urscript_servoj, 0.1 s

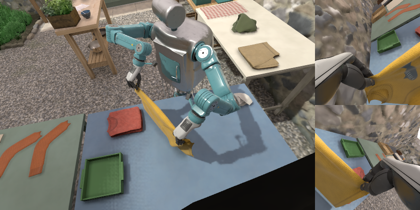R joints 118 4 -88 101 73 -96 98, 460 55 293, 2 0 -100, 100 -5 2, 0, tips 15 36 124, 21 49 125, 2 47 124. L joints 56 57 -2 98 60 -101 6, 515 459 293, 2 0 -100, -100 5 -2, 0, tips 15 -36 125, 21 -50 125, 5 -48 125. Torso joints 276. Base. Camera 730 653 938, -33 -51 -80, -74 67 -12
servoj([2.0678, 0.0741, -1.5339, 1.7633, 1.2655, -1.6708, 1.7082]) # right
rq_move(255) # right
set_thumb([0.015, 0.036, 0.124]) # right
set_index([0.021, 0.049, 0.125]) # right
set_middle([0.002, 0.047, 0.124]) # right
servoj([0.9763, 0.9956, -0.0399, 1.7034, 1.0482, -1.7654, 0.1015]) # left
rq_move(255) # left
set_thumb([0.015, -0.036, 0.125]) # left
set_index([0.021, -0.050, 0.125]) # left
set_middle([0.005, -0.048, 0.125]) # left
set_torso([0.276])
set_base([0.000, 0.000, 0.0000])

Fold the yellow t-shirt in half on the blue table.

servoj([2.0123, 0.0741, -1.4951, 1.7604, 1.2254, -1.7094, 1.6885]) # right
set_thumb([0.020, 0.071, 0.107]) # right
set_index([0.018, 0.026, 0.113]) # right
set_middle([0.005, 0.038, 0.119]) # right
servoj([0.9754, 1.0054, -0.0637, 1.6955, 1.0569, -1.7487, 0.1068]) # left
set_thumb([0.020, -0.073, 0.107]) # left
set_index([0.018, -0.025, 0.112]) # left
set_middle([0.006, -0.037, 0.119]) # left
set_torso([0.289])
set_base([0.000, 0.000, 0.0001])
